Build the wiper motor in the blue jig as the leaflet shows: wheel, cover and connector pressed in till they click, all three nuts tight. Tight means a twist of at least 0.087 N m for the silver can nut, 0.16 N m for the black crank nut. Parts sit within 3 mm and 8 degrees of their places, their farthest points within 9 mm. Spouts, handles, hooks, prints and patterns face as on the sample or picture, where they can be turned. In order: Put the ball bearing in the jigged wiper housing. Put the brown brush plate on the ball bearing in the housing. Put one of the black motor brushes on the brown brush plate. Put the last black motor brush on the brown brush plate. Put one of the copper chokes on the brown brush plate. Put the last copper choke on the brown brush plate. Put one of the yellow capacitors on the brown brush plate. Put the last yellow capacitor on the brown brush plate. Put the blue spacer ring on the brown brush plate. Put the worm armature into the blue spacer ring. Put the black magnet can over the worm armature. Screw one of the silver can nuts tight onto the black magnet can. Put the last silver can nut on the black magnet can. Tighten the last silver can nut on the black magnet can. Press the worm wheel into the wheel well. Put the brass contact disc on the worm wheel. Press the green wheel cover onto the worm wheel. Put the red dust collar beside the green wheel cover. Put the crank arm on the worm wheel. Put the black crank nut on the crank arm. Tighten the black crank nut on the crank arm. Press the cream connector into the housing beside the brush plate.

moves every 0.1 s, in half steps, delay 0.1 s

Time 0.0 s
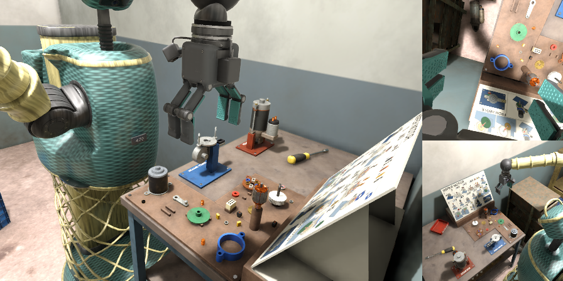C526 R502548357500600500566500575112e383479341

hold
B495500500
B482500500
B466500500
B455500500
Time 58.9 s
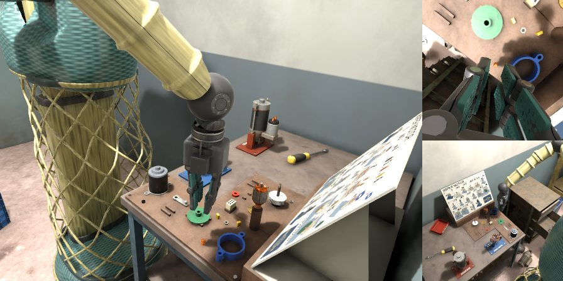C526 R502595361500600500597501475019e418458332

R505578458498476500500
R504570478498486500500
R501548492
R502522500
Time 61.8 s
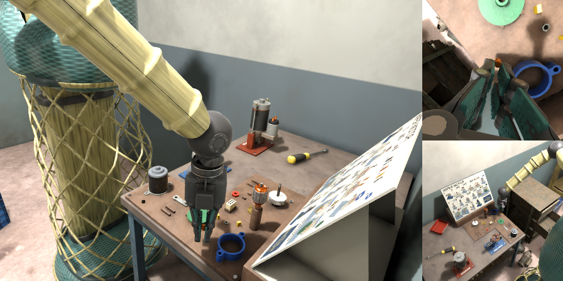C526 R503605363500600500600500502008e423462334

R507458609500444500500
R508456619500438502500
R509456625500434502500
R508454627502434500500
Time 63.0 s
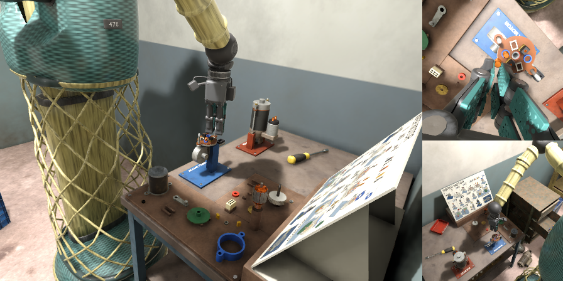C526 R509577438500600499517501599008e455445362

R504514545500476500500
R502526521502490500500
R499522504
hold
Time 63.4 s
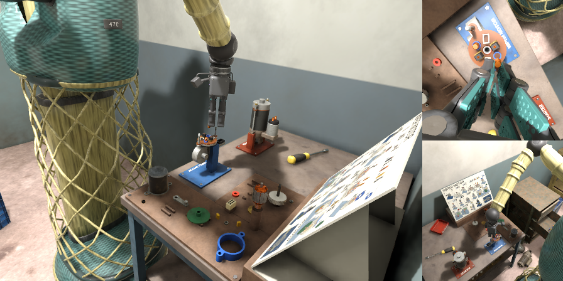C526 R510580447500600499502501600008e460448366

hold
hold
hold
hold
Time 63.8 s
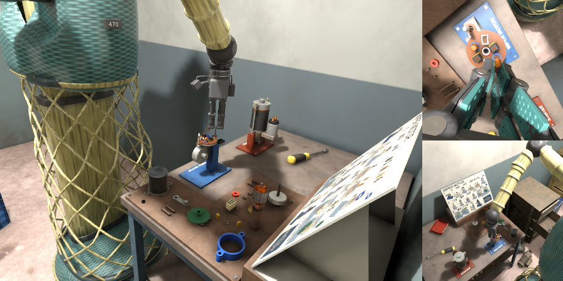C526 R509580447500600500502500600008e460449366

R500510500
R500522502498500500500
R500526502
R502522500
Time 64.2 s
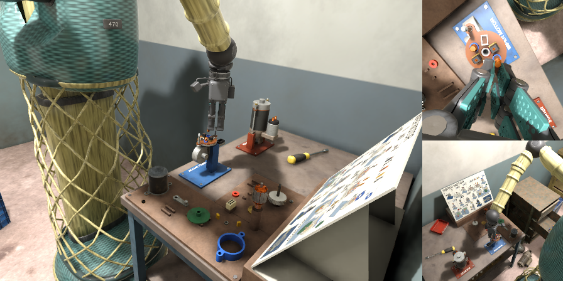C526 R509583447500600499502501600008e462451367

R500516498
R498512500
R500510502
R502508502
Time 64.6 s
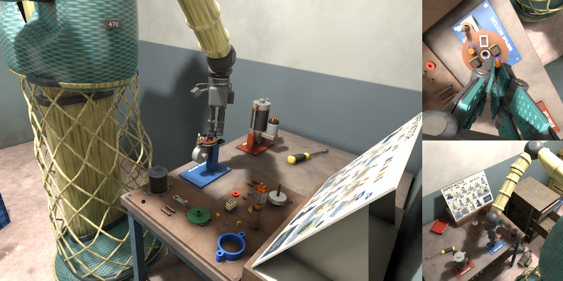C526 R509586447500600499502501600008e463452367

R500506502
R500504500
R500504500
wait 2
R500502500
R500500500500498498505
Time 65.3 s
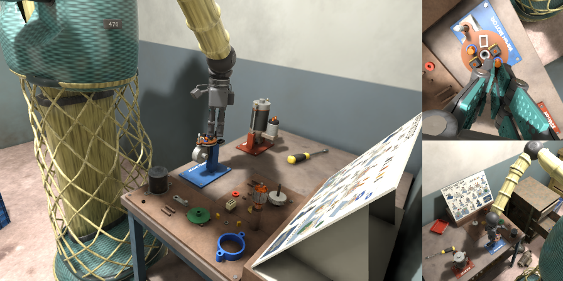C526 R510587447500600499502501600008e463453367

hold
R500498500
hold
R500496500
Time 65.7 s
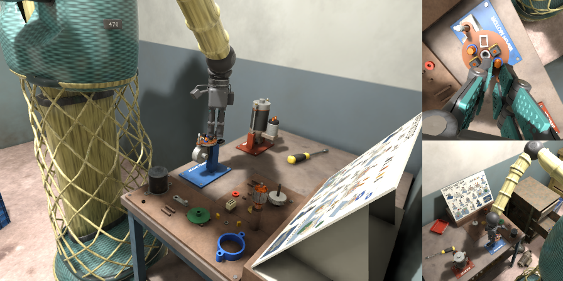C526 R509587447500600499501501600013e463452367

R500484500500502500500
R500466498500504500500
R502456488500514500500
R502456476500526500500
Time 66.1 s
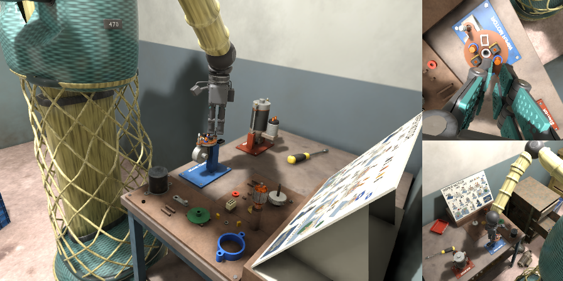C526 R510582446501600499504501600013e460448366

R504472468500534500500
R504490464500538500500
R507506459500542500500
R508514453500550500500
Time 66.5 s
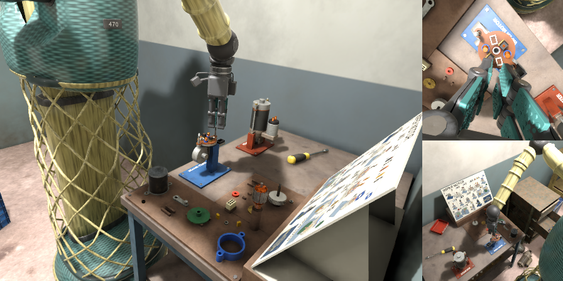C526 R510577439501600499529501596013e455446362

R509524437500566500500
R511530423500580500500
R513534415502588500500
R513534415502592500500
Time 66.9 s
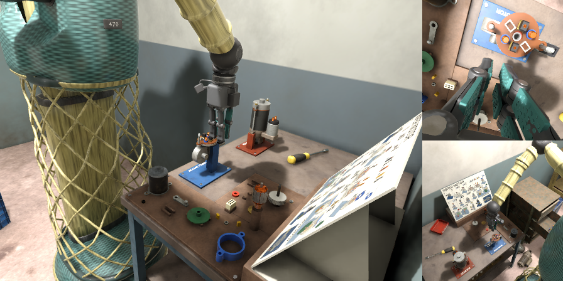C526 R512583425500600499573501568013e450449355

R513534415500592500500
R515532415498592500500
R513532413498592500500
R513532413500592500500e481512480
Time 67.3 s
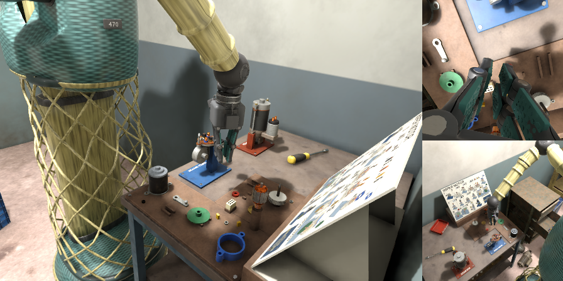C526 R515590406499600500600501506013e445453350

R513534415500592500500
R512532417498588500500
R510528431498576500500
R510522445498560498500
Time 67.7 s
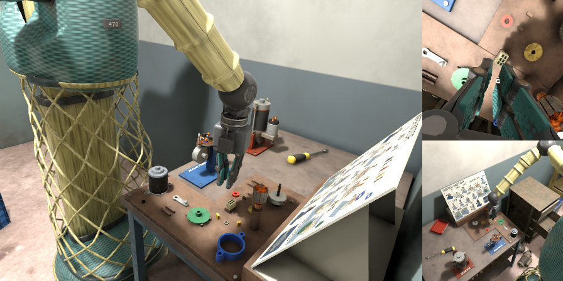C526 R518597388499600500582501443013e442456346

R508520457498548498500
R507522461498542500500
R504536464500538500500
R503548470500532500500
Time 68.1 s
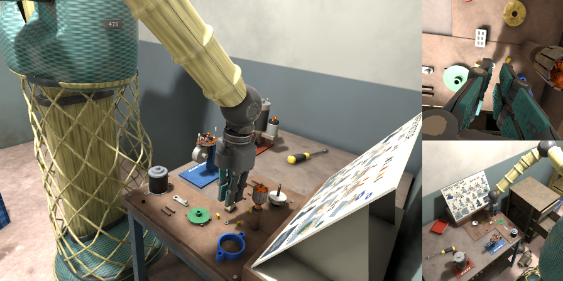C526 R519602378499600500557500418013e441460345

R503550480500522500500
R503540492
R500522498
R500506500498500498500
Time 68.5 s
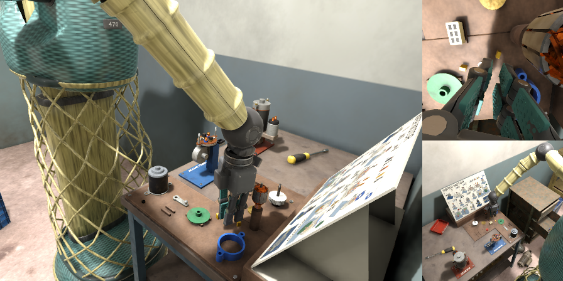C526 R520612375499600500546501411013e443467345

hold
R500500502500500500500
R500500502
hold
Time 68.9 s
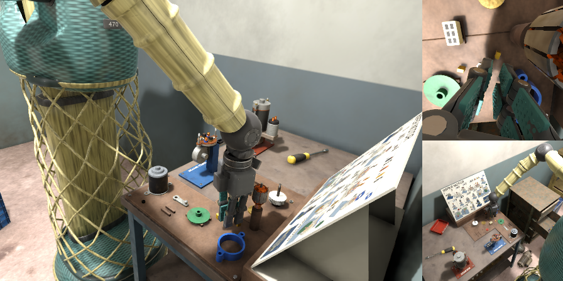C526 R519612375500600500545500411013e443467345

R500500500
R504506503500502500500
R507512505
R505520505
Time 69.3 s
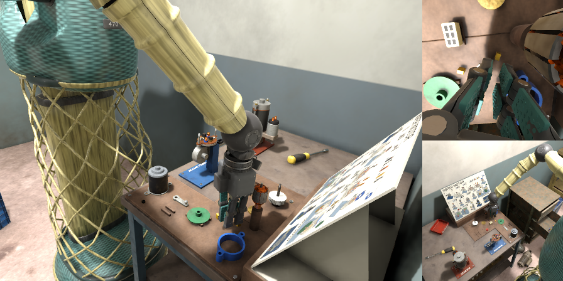C526 R520614375500600500545500410013e444468345

R504522503
R502516502
R500508500
hold
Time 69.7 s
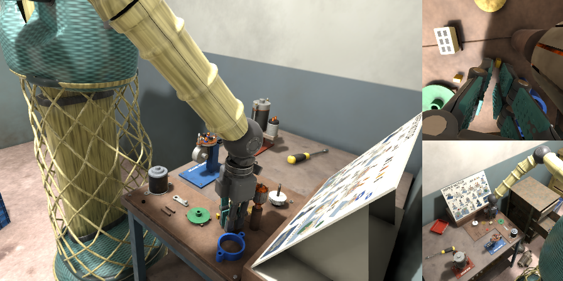C526 R521617375500600500545500410013e445470346

hold
R500500502500500500487
hold
hold
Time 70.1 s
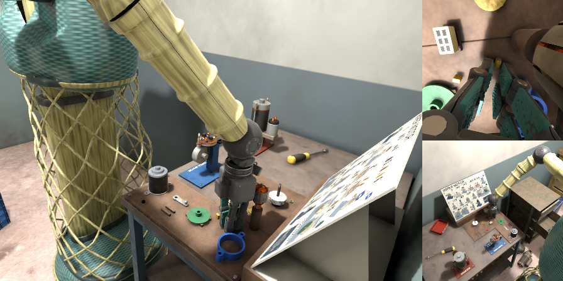C526 R521617376500600500545500410005e445471346

R500498500
hold
hold
hold
R500484500
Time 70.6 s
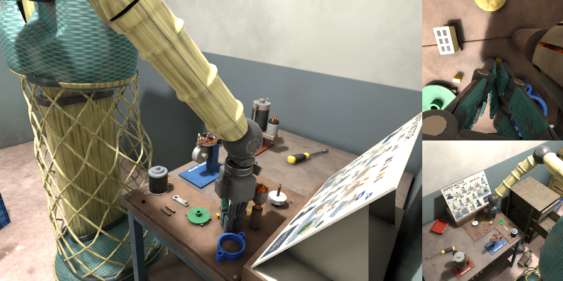C526 R521617375500600500545500410005e445470346

R497464504
R490434521500502500500
R483414542e490422508
R469416574500504502500
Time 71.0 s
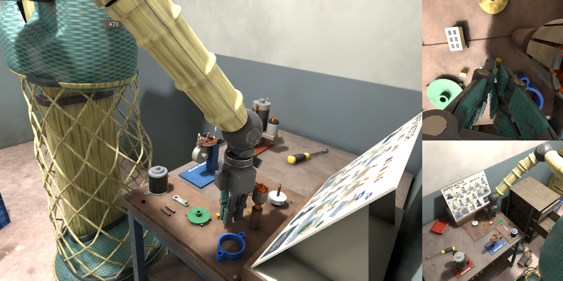C526 R519607378500600500544500410005e443460346

R458428600500506502500
R452438611500506502500
R450440613500506502500
R448440615502506500500
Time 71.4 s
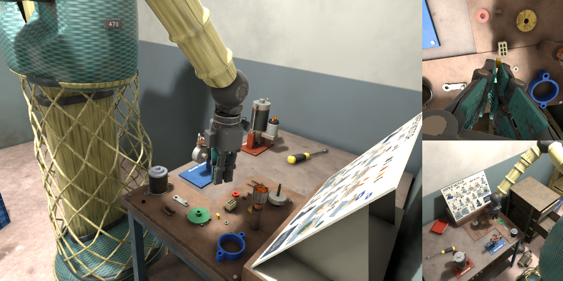C526 R511592399500600499540499408005e445443354

R450440615502506500500
R450440615502506502500
R450446613500506502500
R453466608500506502500
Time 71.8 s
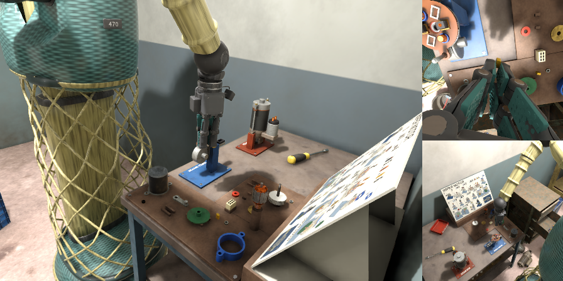C526 R500579423500600499536499407005e449429365

R460490592502506502500
R476516559
R490530523502502500500
R497524504
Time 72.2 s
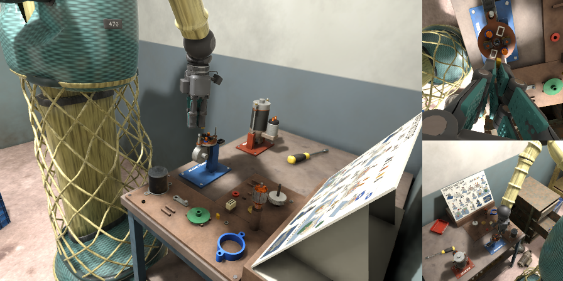C526 R493578439499600499533499406005e456429372

hold
hold
hold
R502514500492500490500
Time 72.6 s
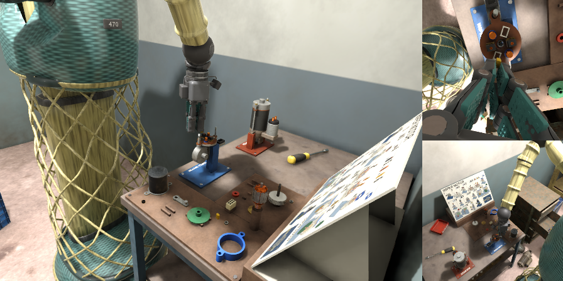C526 R493580439500600500533500405005e457430372

R500526500487498481500
R499526504489498484500
R499518504492500488500e522506526
R498514500
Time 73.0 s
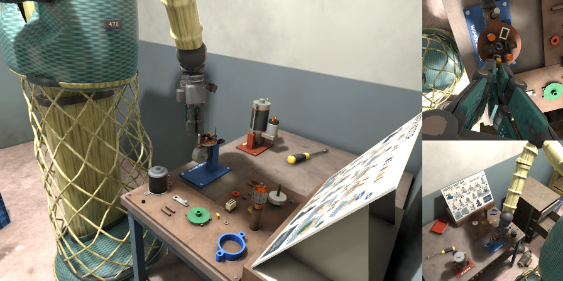C526 R493585439510599492533489406005e462429380

R498510500
R498504502
R495502503
R493502503
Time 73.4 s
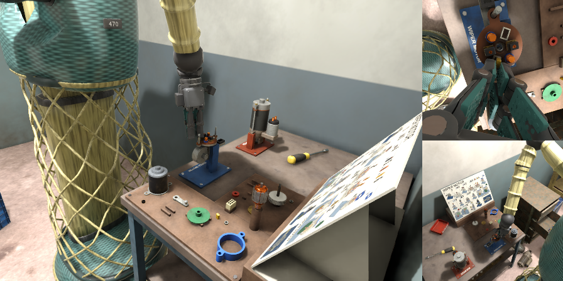C526 R493587439511599491532488406005e463430380

R493502503500500502500
R498502500505500509500
R502502498511500516500
R503504496513500517500
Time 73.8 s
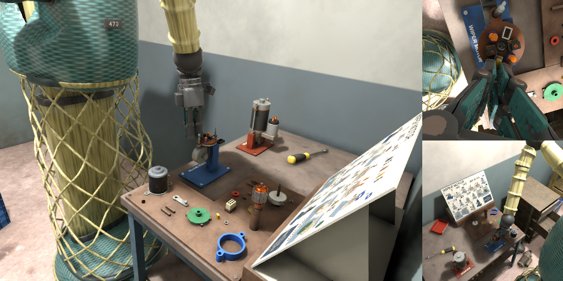C526 R493587440507600494533492406005e463430379

R505508497510500512500
R502506498505500507500e499510492
hold
hold
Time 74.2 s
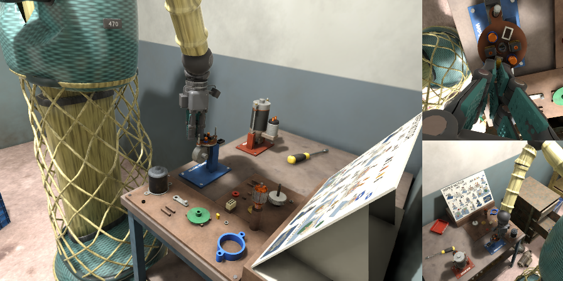C526 R493587439500600500533500406005e461432377

hold
hold
R500500500500500502510
R500500500500500502504
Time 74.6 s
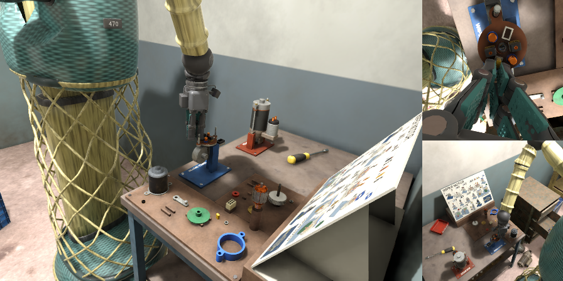C526 R493587439500600500533500406005e461432377

R500498500
R501484496
R500464498500498500500
R501432494500496500500
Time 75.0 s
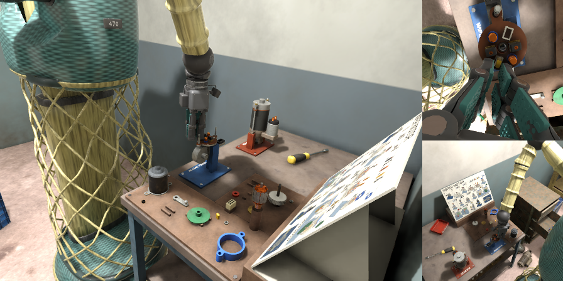C526 R493585439499600500533500406010e460429376

R504410489500490500514
R511422473500480500500
R515450460500468500500
R519480449500464500500
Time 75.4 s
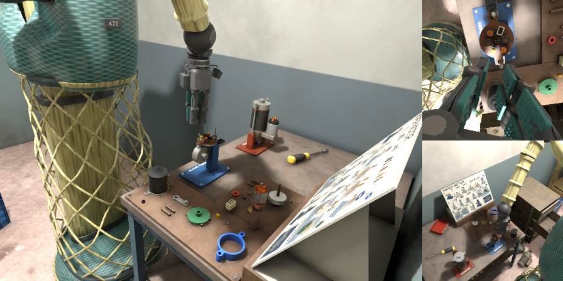C526 R494570435500600500543500410024e448421369

R521500447500462500500
R522516445500458500500
R523524439500452500500
R528534420500440500500
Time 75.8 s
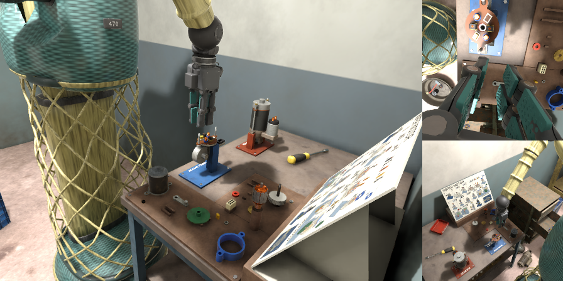C526 R499570423500600500568501427024e442427359

R533544404500430500500
R536548397498424500500
R538546399498424498500
R533538416500434498500
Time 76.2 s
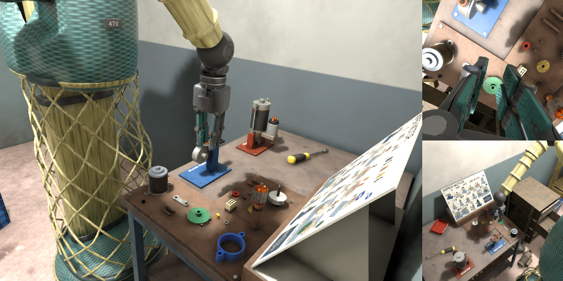C526 R506579403499600500596501471024e436441347

R526532433498448498500
R522532445498456498500
R519536449498460500500
R518552452500462500500
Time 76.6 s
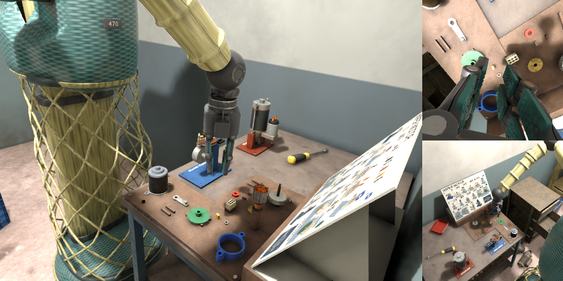C526 R511587388500600500600500509024e433451342

R518568454500464500500
R512582466498474498500e520560499
R508586479498484498500e524556504
R503572492
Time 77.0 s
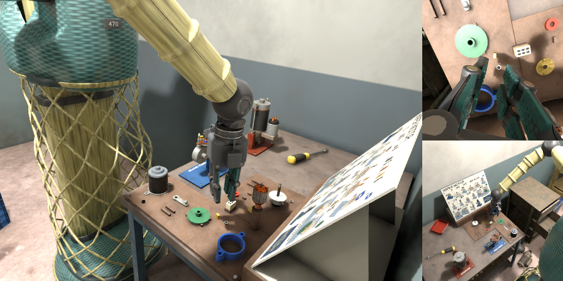C526 R514603379500600500595500531024e436464341

R502552498
R502528500
R500510502500498500500
hold
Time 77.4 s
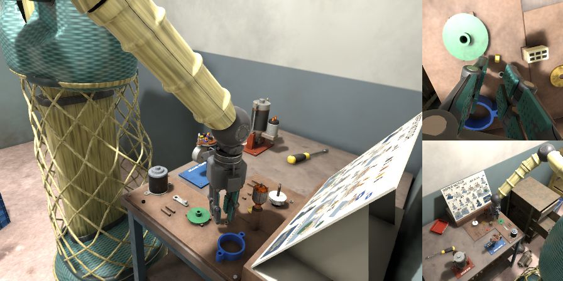C526 R514612378500600500595500533024e439469341

hold
hold
hold
R500498500500500500490
hold
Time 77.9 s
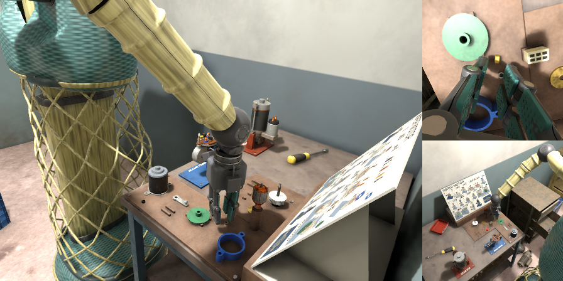C526 R514612379500600500594500533024e438469341

hold
hold
R500500502500496500500
R502502502500484500500
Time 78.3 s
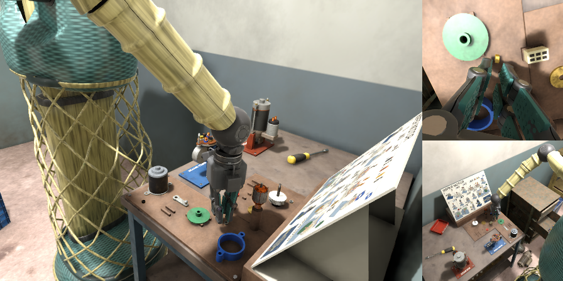C526 R514612379500600500594500534014e438469341

R506502503500474500500
R506504503500468500500
R506508503500468500500
R504518503498476500500
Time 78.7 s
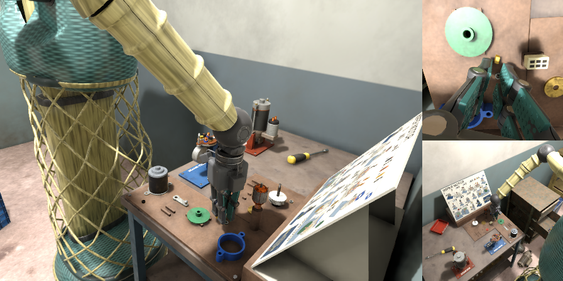C526 R515613379500600500584500554014e439471341

R502524502498484500500
R500520502
R502510500
hold
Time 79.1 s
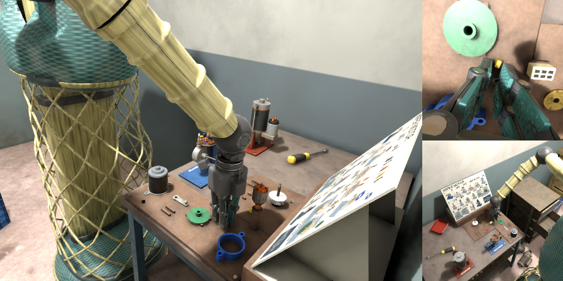C526 R516617379500600499580501560014e440473342

hold
R500500502500500500486
hold
hold
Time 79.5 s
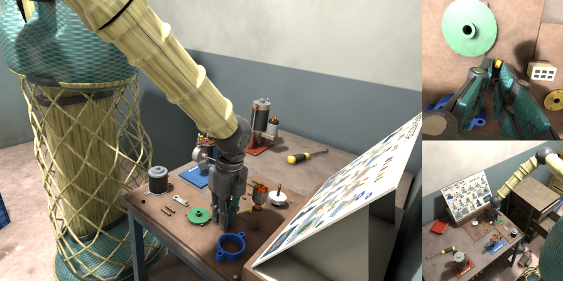C526 R516617379500600499580501560005e440474342

hold
hold
hold
R500484500
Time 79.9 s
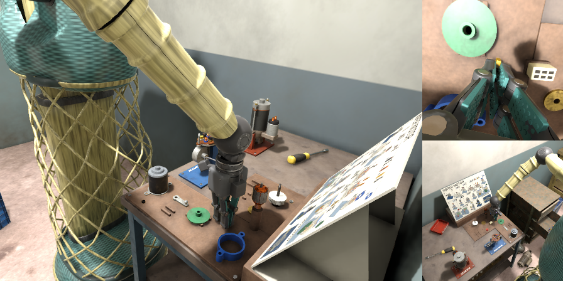C526 R516617379500600499580501560005e440474342

R499468506500498500500
R498452526500486500500
R497446550500472500500
R496444579500458500500
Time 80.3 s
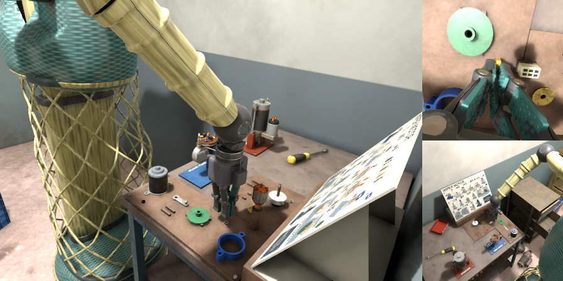C526 R515608385500600499574500568005e440467343

R495444601502446500500
R493444612502438502500
R492444614500438502500
R494442619500436500500
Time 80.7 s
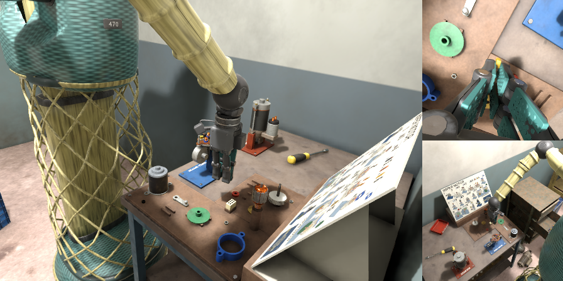C526 R514596408500600500538500592005e446458349

R494442617500436500500
R494442617502436502500
R495444613502438502500
R494450603502444500500
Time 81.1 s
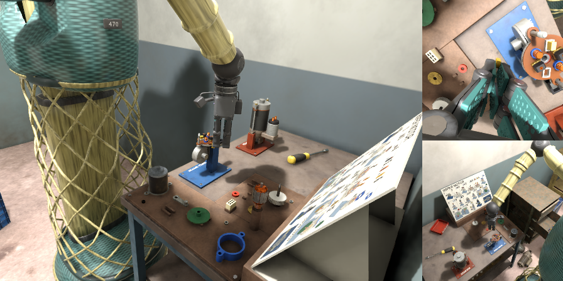C526 R513584432500600499492500600005e455451359

R495462586502454500500
R497486554500470500500
R497510528500484500500
R500514510502494500500
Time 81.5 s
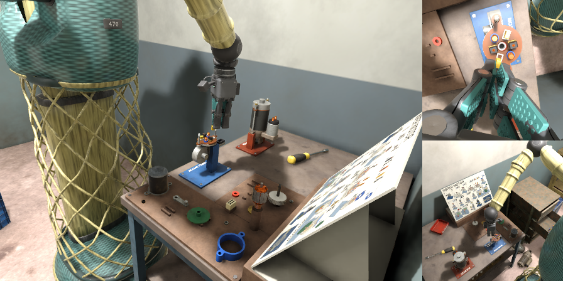C526 R513581446500600500467500594005e460449366

hold
R500500500
hold
hold
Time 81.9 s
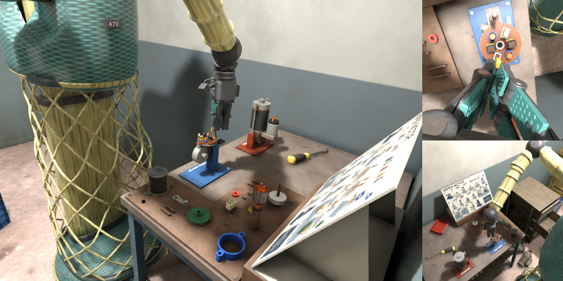C526 R513581446500600500467500594005e460450366

hold
R500510498513500498500
R500520498523502496500
R499524496523502496500
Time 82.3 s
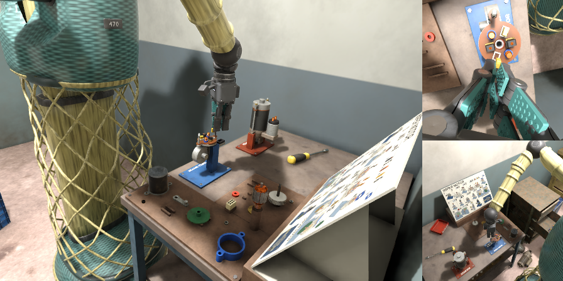C526 R513583446501600508467493594005e457455360

R499520496515500496500
R500514500
R502506502
R498504500500500500500
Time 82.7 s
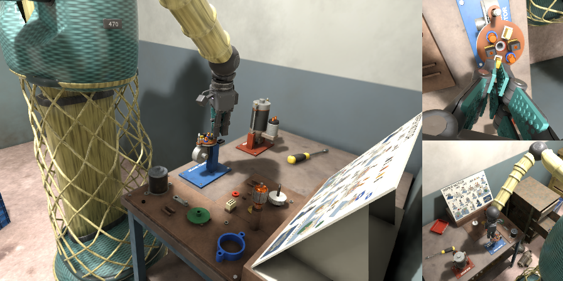C526 R513586445502599515467487594005e455459357

R497504495
R495504493
R497504493
R498504500489500502500
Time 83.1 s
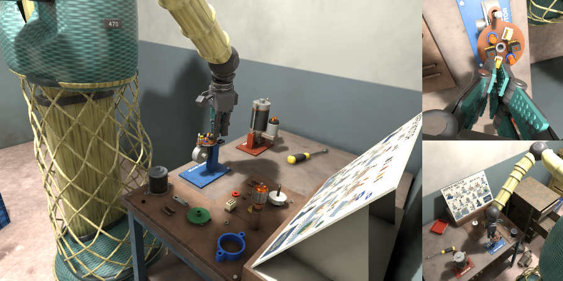C526 R512586445503599516467486594005e454460356

R499506504481500505500
R501510506479500504500
R501512506483500503500
R501508504489500502500
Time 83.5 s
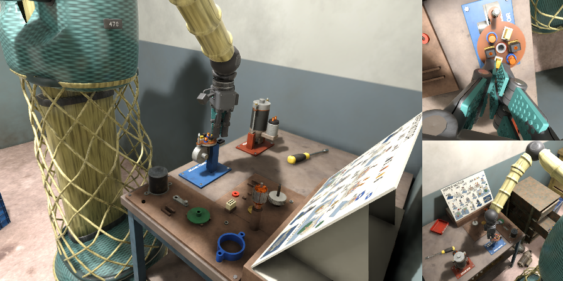C526 R513587446500600503468497595005e461456364

hold
hold
hold
R500502500
R500500500502500500510
